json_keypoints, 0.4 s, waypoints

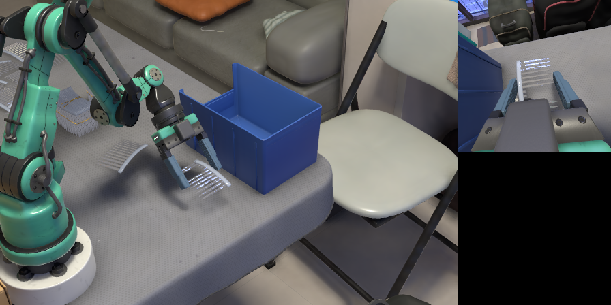R 216 187 58, 49 -47 -73, -70 -71 -1, 59. Camera 362 -712 783, -8 79 -60, 100 8 -3
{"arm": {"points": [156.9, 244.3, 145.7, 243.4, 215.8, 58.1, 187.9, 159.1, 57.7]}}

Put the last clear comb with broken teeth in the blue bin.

{"arm": {"points": [168.0, 262.0, 225.8, 254.4, 232.8, 140.3, 206.3, 181.2, 138.4]}}
